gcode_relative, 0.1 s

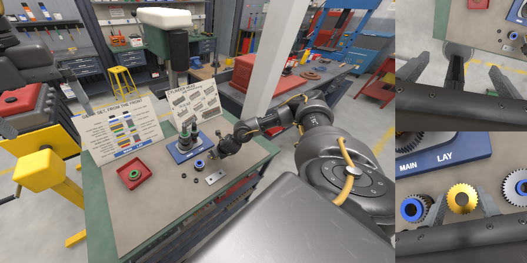R 490 -419 64, 50 -1 -87, -2 -100 0, 55. L 455 55 555, 0 0 -100, 0 -100 0, 110. Base. Head -35 43. Camera 119 -49 723, 60 -42 -68, -57 -82 0

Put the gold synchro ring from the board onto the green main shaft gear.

T1 G91 G1 X8.6 Y1.9 Z27.5 A0.0 B0.0 C0.0 S45.5
